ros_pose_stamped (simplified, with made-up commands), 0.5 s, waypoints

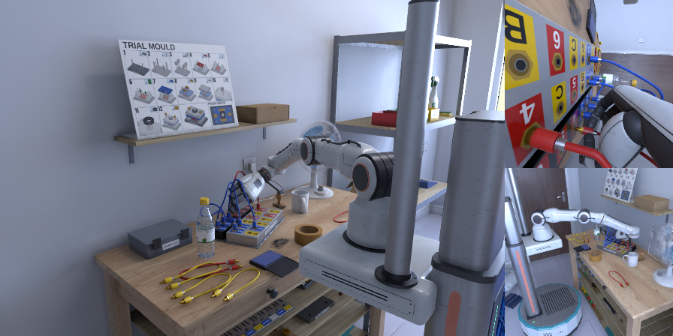R 779 -142 69, 64 50 -59, -59 80 4, 0, tips 22 51 153, 27 80 156, 9 64 89, -14 61 80, -31 59 73. Base. Camera -324 905 641, 66 -71 -25, -74 -68 0
pose: {position: {x: 0.7789, y: -0.1420, z: 0.0685}, orientation: {x: -0.271, y: 0.849, z: 0.158, w: 0.426}}
gripper: {position: 0.0000}
thumb: {thumb_x: 0.0225, thumb_y: 0.0514, thumb_z: 0.1531}
index: {index_x: 0.0267, index_y: 0.0801, index_z: 0.1559}
middle: {middle_x: 0.0093, middle_y: 0.0638, middle_z: 0.0891}
ring: {ring_x: -0.0141, ring_y: 0.0607, ring_z: 0.0797}
little: {little_x: -0.0309, little_y: 0.0590, little_z: 0.0726}
base: {forward: 0.0000, left: 0.0000, turn_left: 0.000}

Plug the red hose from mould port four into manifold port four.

pose: {position: {x: 0.7751, y: -0.1483, z: 0.0584}, orientation: {x: -0.271, y: 0.848, z: 0.157, w: 0.426}}
thumb: {thumb_x: 0.0286, thumb_y: 0.0803, thumb_z: 0.1366}
index: {index_x: 0.0318, index_y: 0.0523, index_z: 0.1370}
middle: {middle_x: 0.0093, middle_y: 0.0631, middle_z: 0.0895}
ring: {ring_x: -0.0142, ring_y: 0.0607, ring_z: 0.0794}
little: {little_x: -0.0302, little_y: 0.0585, little_z: 0.0731}
base: {forward: 0.0000, left: -0.0001, turn_left: 0.000}
